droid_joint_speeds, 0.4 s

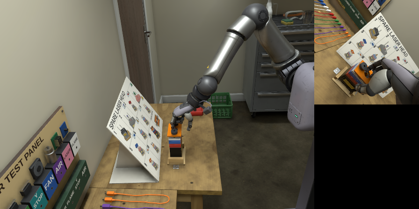R joints 149 2 23 110 -81 -27 94, 526 -47 155, 0 0 -100, 99 -14 0, 26, tips 13 15 105, 12 71 105, 5 36 62, -8 34 55. Torso joints 748. Base. Camera 585 770 734, 3 -87 -49, -100 2 -10

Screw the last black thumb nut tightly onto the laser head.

[-0.20, 0.06, 0.01, -0.31, 0.15, -0.07, -0.30, 0.73, 0.000, 0.000, 0.000, 0.001, -0.007, -0.001, 0.000, 0.000, 0.000, 0.000, 0.000, 0.000, 0.000, 0.000, 0.000, 0.000]
